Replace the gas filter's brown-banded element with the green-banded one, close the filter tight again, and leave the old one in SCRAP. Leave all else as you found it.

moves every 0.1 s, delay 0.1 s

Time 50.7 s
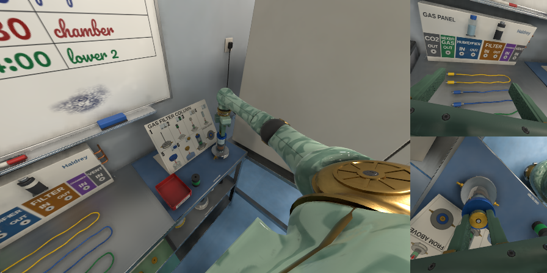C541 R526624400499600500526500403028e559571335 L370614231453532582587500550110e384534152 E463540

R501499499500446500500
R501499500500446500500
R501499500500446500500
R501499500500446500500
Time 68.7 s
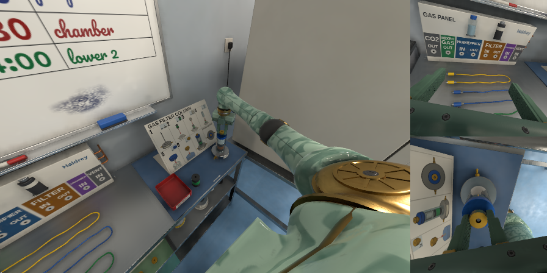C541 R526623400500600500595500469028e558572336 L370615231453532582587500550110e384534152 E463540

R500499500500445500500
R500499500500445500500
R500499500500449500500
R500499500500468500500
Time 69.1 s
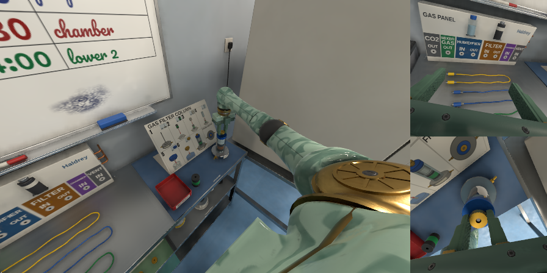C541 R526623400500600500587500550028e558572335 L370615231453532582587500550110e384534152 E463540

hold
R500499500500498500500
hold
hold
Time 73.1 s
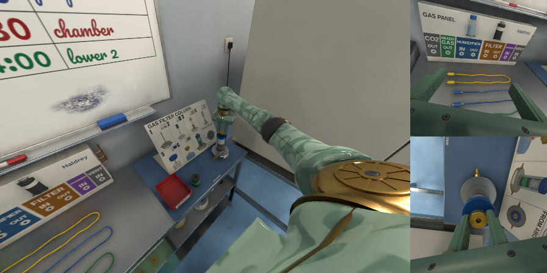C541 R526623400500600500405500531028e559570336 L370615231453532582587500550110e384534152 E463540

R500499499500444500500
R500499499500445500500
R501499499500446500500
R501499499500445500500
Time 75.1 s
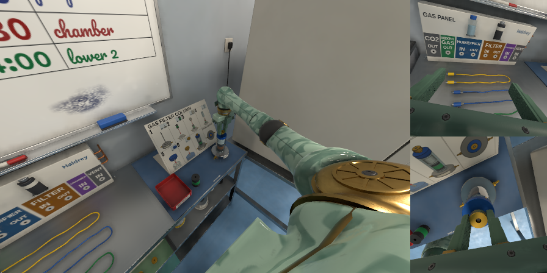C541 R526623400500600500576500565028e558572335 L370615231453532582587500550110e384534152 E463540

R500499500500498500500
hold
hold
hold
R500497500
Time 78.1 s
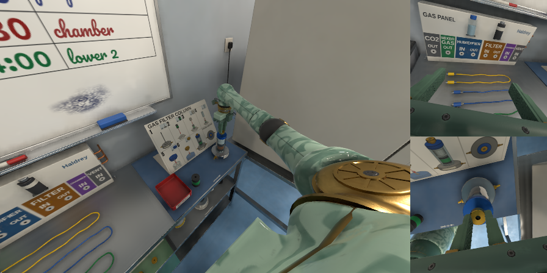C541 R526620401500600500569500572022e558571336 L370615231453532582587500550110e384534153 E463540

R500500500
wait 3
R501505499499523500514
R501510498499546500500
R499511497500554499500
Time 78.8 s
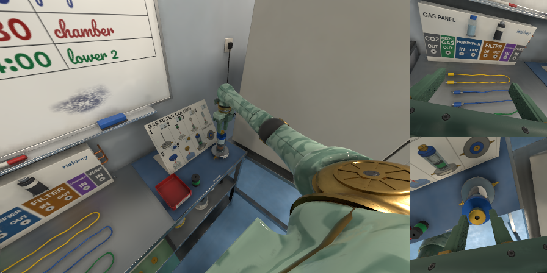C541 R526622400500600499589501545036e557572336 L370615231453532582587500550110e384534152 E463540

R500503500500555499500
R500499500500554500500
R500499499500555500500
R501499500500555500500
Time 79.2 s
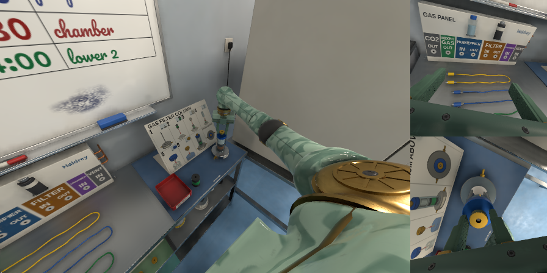C541 R526623400500600499597500475036e557572336 L370615231453532582587500550110e384534152 E463540

R501499500500554500500
R500499500500555500500
R500500499500555499500
R500500500500554499500
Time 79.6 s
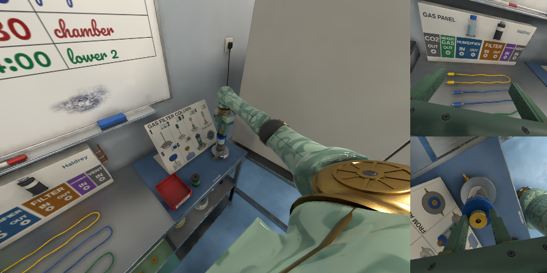C541 R526623400500600499546500411036e558572335 L370615231453532582587500550110e384534152 E463540

R500500500500554500500
R500499500500555500500
R501499499500555500500
R500500499500555500500
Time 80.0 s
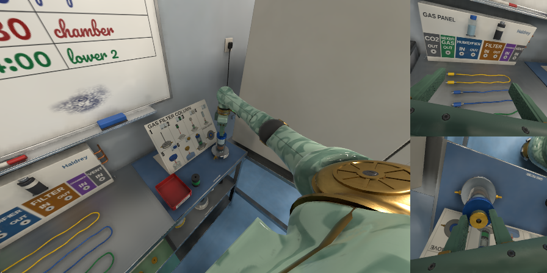C541 R526623400500600500466499406036e557572336 L370615231453532582587500550110e384534152 E463540

R500500500500555500500
R500499500500555500500
R500499500500555500500
R500500499500554500500
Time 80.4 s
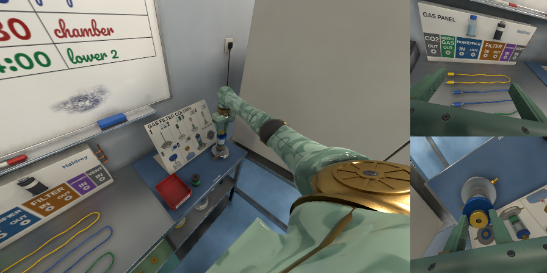C541 R526623400500600500408500462036e558572336 L370615231453532582587500550110e384534152 E463540

R500500499500555500500
R500500500500555500500e502496501
R500499500500555500500
R501499500500555500500
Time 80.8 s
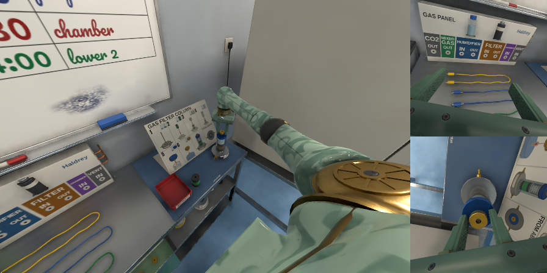C541 R525623400500600500409500543036e558571336 L370615231453532582587500550110e384534152 E463540

R501500500500554500500
R501500500500555500500
R500499500500551500500
R500499499500532500500
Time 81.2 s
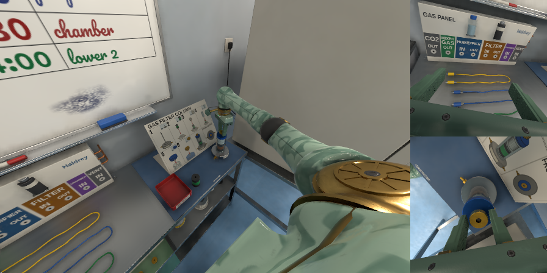C541 R526623400500600499470500595036e558570336 L370615231453532582587500550110e384534152 E463540

R500500499500508500486
R500500500500479500500
R500499500500456500500
R500499499500446500500
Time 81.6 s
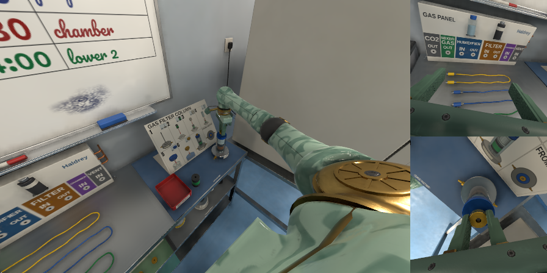C541 R526623400500600500466501594027e558570336 L370615231453532582587500550110e384534152 E463540

R500499499500444500500
R500499499499444500500
R501499499499444500500
R501500500500444500500
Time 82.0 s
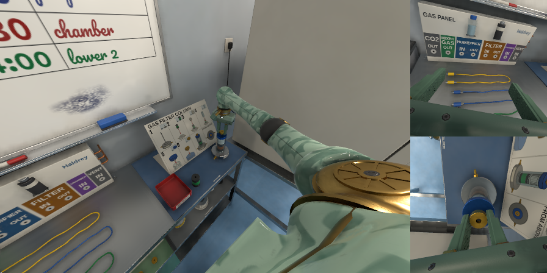C541 R526623400500600500408500538027e558571336 L370615231453532582587500550110e384534152 E463540

R501500500500444500500
R501500499500444500500
R501499499500444500500
R500499499500444500500
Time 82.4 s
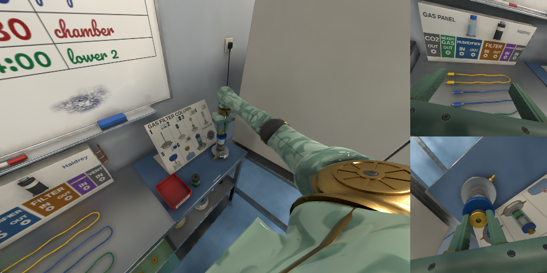C541 R526623400499600500410499457028e558571336 L370615231453532582587500550110e384534152 E463540

R500499500500444500500
R500499500500444500500
R500499500500444500500
R500500500500445500500
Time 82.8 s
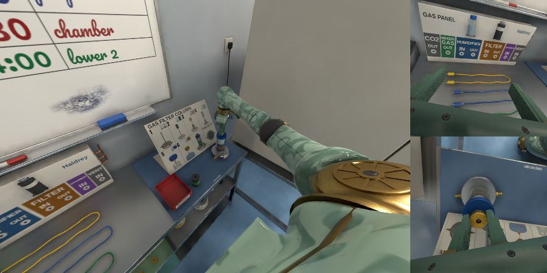C541 R526623400500600500471500404028e558572336 L370615231453532582587500550110e384534152 E463540

R500499500500444500500
R500499499500444500500
R500499499500444500500
R500500499500444500500
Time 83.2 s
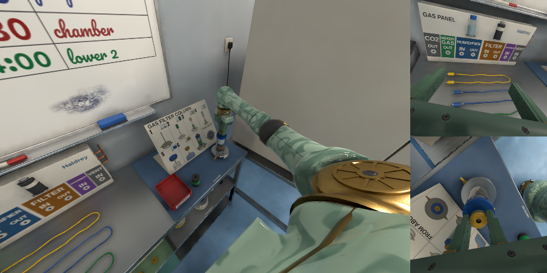C541 R526623400500600500551500414028e558572335 L370615231453532582587500550110e384534152 E463540

R501500499499444500500
R501500499499444500500
R501499499500444500500
R501499499500444500500
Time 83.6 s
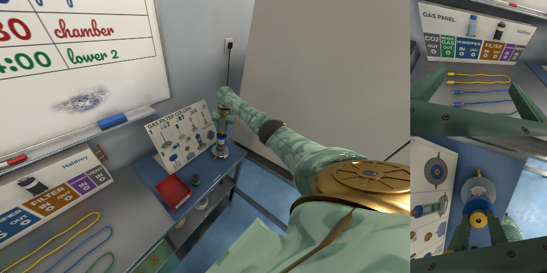C541 R526623400500600500598500481028e557572335 L370615231453532582587500550110e384534152 E463540

R501499500500444500500
R501499500500444500500
R501500500500448500500
R501500500500467500500
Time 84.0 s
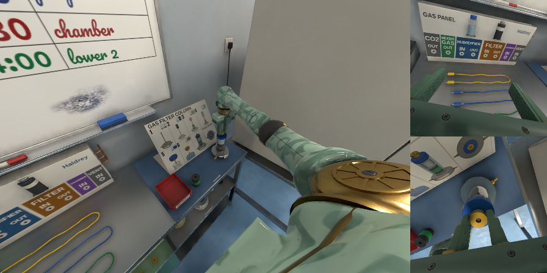C541 R526623400500600500581500559028e557572335 L370615231453532582587500550110e384534152 E463540

hold
R501500500500498500500
hold
R501499500
R501497500
R501495500
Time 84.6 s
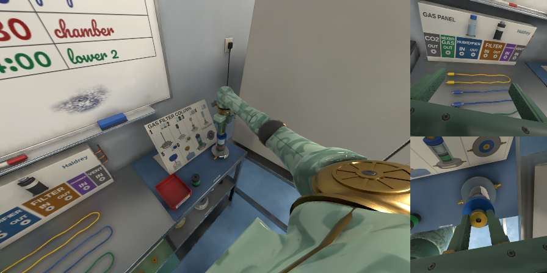C541 R526623400500600500568500574028e557572335 L370615231453532582587500550110e384534152 E463540

R501493500
R500499499
R500500499
hold
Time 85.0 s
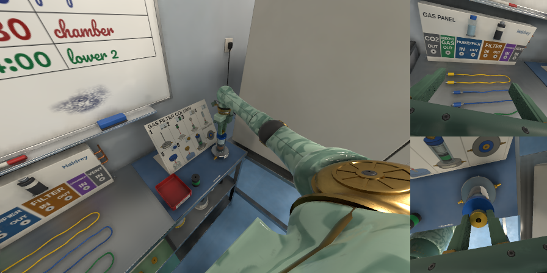C541 R526622400500600500567500574028e557572335 L370615231453532582587500550110e384534153 E463540

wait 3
R501499500
hold
R500499500
hold
hold
R500500500500523500510
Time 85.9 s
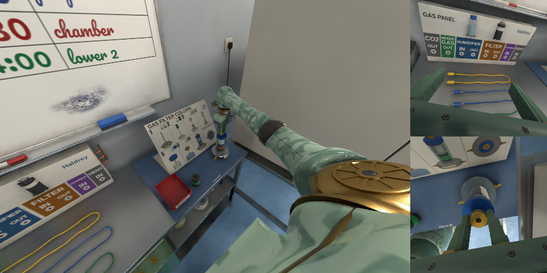C541 R526622400500600500568500574028e557572335 L370615231453532582587500550110e384534152 E463540

R500500500500547500508
R500499500500555500500
R500499500500555500500
R501499500500555500500
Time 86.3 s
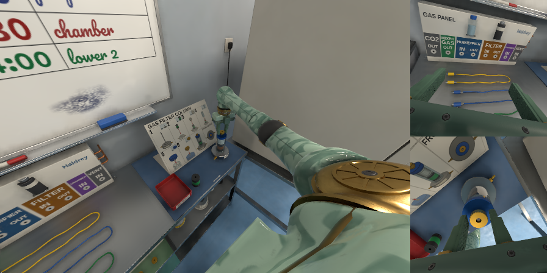C541 R526622400500600500596500528036e557572335 L370615231453532582587500550110e384534152 E463540

R501500500500555500500
R500500499500555500500
R500500499500555500500
R500499500500555500500
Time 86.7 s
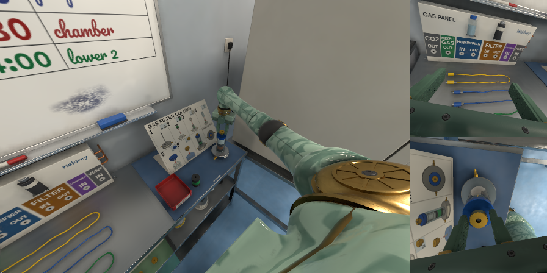C541 R526623400499600500585500447036e557572335 L370615231453532582587500550110e384534152 E463540

R500499500499555500500
R500500499499555500500
R500500499500555499500
R501499500500555499500
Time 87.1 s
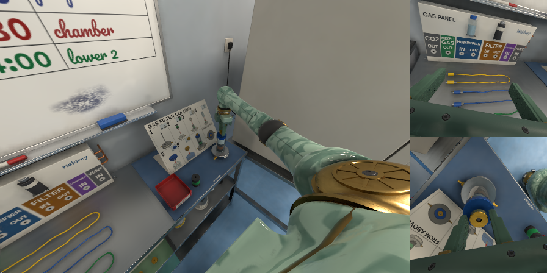C541 R526622400499600499518500402036e557572335 L370615231453532582587500550110e384534152 E463540

R500499500500555500500
R500500500500555500500
R500500500500555500500
R500499500500555500500
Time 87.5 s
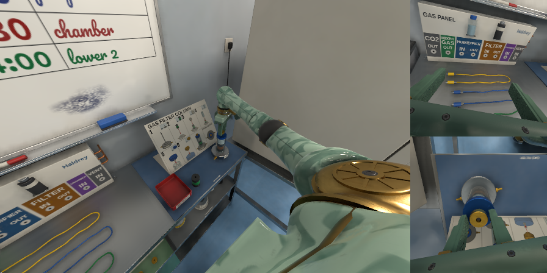C541 R526623400500600500439500421036e557572335 L370615231453532582587500550110e384534152 E463540

R500499499500555500500
R501499499500555500500
R501500500500555500500
R500500500500555500500e502496501
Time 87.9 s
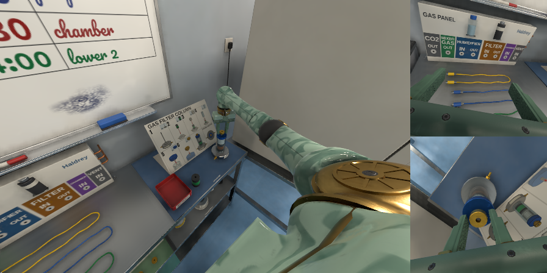C541 R526622400500600500400500492036e557572335 L370615231453532582587500550110e384534152 E463540

R499500500500555500500
R500499500500555500500
R500500499500555500500
R501500499500555500500
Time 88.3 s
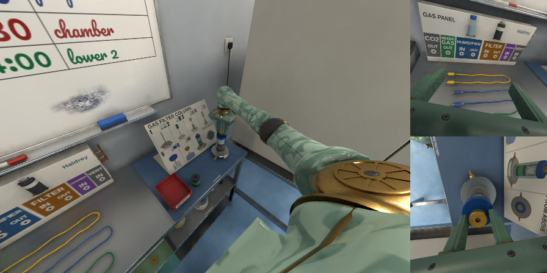C541 R525623400500600500427500569036e558571336 L370615231453532582587500550110e384534152 E463540

R501500500500551500500
R501499500500533500500
R500499500500508500486
R500499499500479500500
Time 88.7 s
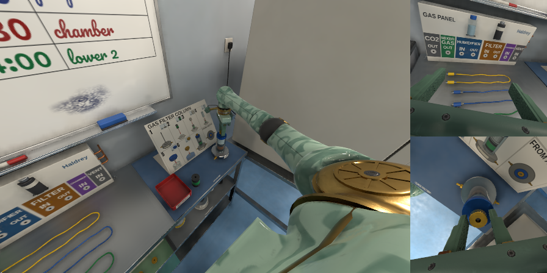C541 R526623400500600499488501599036e558571336 L370615231453532582587500550110e384534152 E463540

R500499499500456500500
R500500500500446501500
R500500500500445501500
R500499500500445500500
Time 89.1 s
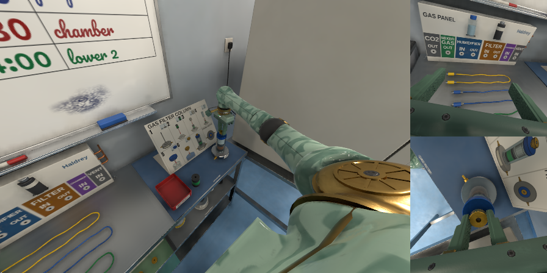C541 R526623400500600499439500580028e558571336 L370615231453532582587500550110e384534152 E463540

R500499500500445500500
R500499500500445500500
R500500499500445500500
R500500499500445500500
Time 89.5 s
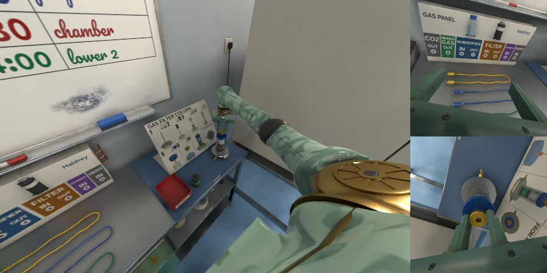C541 R526622400500600499400500509028e557571336 L370615231453532582587500550110e384534152 E463540

R501499500500445501500
R500499500500444501500
R500499500500445500500
R500499500501445500500
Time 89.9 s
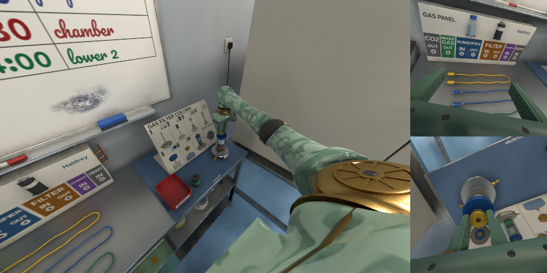C541 R526622400499600499427499432028e557572336 L370615231453532582587500550110e384534152 E463540

R501499500501445500500
R501499500500445500500
R501499500500445500500
R500499500500445500500
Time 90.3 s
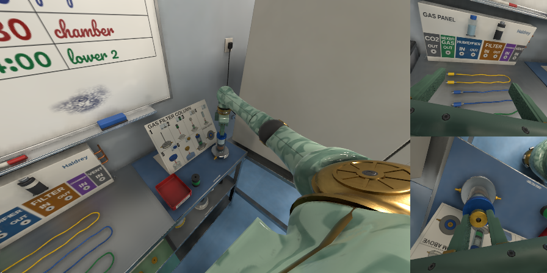C541 R526622400499600499501499400028e557572336 L370615231453532582587500550110e384534152 E463540

R501500500501445500500
R501500500501445500500
R501499500500445500500
R500499500500445500500
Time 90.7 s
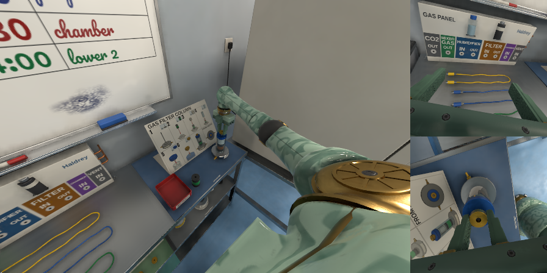C541 R526622400500600500575500434028e557572335 L370615231453532582587500550110e384534152 E463540

R500499500500445501500
R501499500500445501500
R500499500500445500500
R500500500501445500500
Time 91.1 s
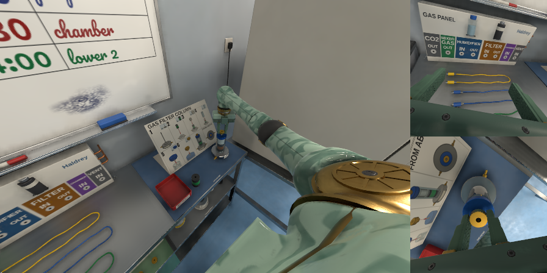C541 R526622400499600499599501511028e557572335 L370615231453532582587500550110e384534152 E463540

R500500500501449500500
R501499500500468500500
hold
R500500500500498500500
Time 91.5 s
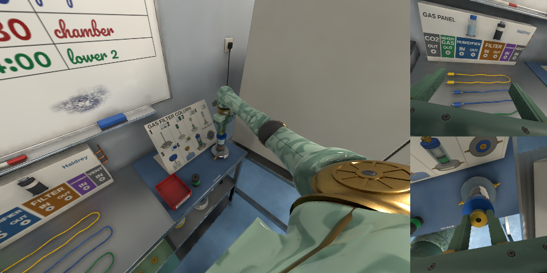C541 R526622400500600500570500572028e557573335 L370615231453532582587500550110e384534152 E463540

R500500500
hold
R500499500
R500497500
R500495500
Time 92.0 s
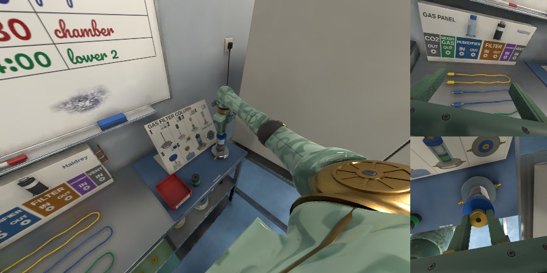C541 R526622400500600499568500573028e557573335 L370615231453532582587500550110e384534152 E463540

R501494500
R500494500
R500494500
R500494500
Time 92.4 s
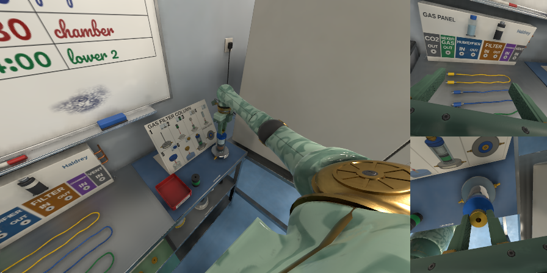C541 R526620400500600500568500573028e557572336 L370615231453532582587500550110e384534152 E463540

R501494500
R500495500
R500497499
hold
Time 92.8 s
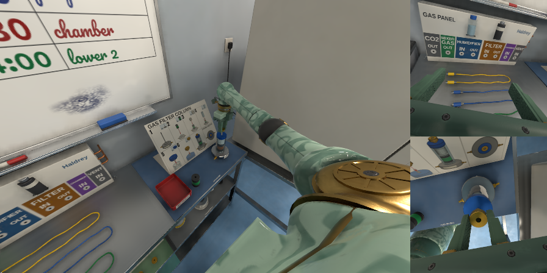C541 R526618400500600500568500573028e557571336 L370615231453532582587500550110e384534152 E463540

hold
R500499500
R500498500
R499495499
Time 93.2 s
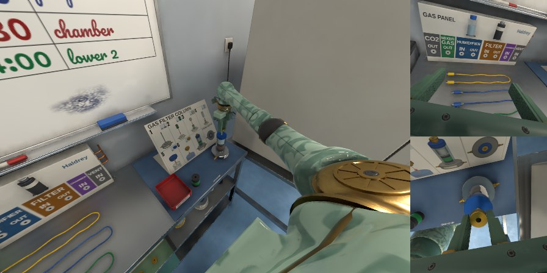C541 R526618400500600500568500573028e557571336 L370615231453532582587500550110e384534152 E463540

R497492496
R489495489
R480501481
R472510476
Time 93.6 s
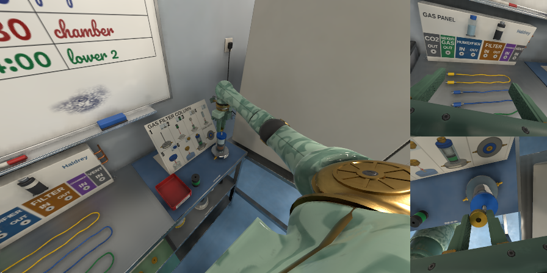C541 R522616397500600500568500573028e558571336 L370615231453532582587500550110e384534152 E463540

R467519472
R466524471
R468526471
R469528472500500501500
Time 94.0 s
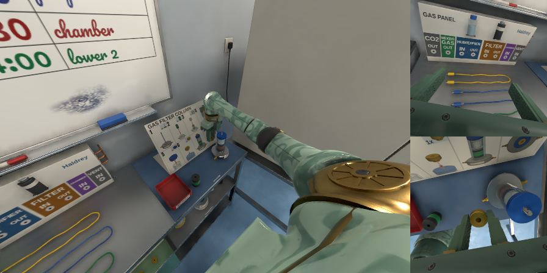C541 R508624385500600500568500573028e557578333 L370615231453532582587500550110e384534152 E463540

R469530472
R470531473
R471532475
R473535476
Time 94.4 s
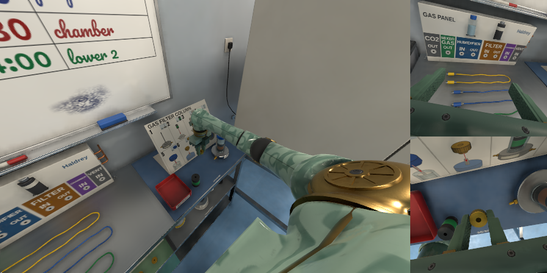C541 R495638373500600500568500573028e551586329 L370615231453532582587500550110e384534152 E463540

R475536478
R479536481
R485535486
R492528492
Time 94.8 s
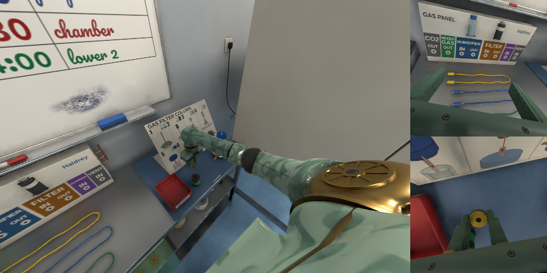C541 R484654365500600499568500573028e544593324 L370615231453532582587500550110e384534152 E463540

R497519497
R500513499
R501509500
hold
